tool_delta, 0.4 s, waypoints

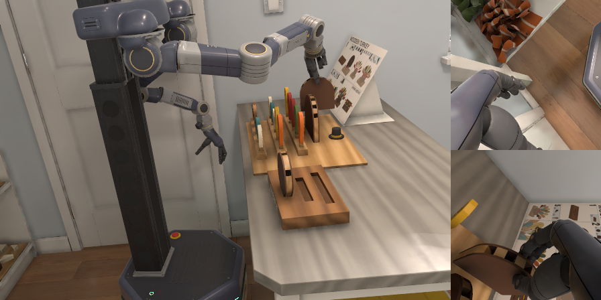R 295 371 1429, 24 97 2, 4 -3 100, 16, tips 15 30 124, 23 61 126, 7 61 125, -10 40 61, -21 40 54. L -154 748 1671, -42 91 6, -90 -42 12, 96, tips 15 12 123, 21 -106 124, 4 -106 125, -13 -107 122, -28 -104 102. Base. Camera 1310, -4 40 92, 99 11 0

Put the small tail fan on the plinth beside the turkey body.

R486481407506498521485t502519494i498490497m499490496r500501497l500500498 L500500500500500500500 B500500500
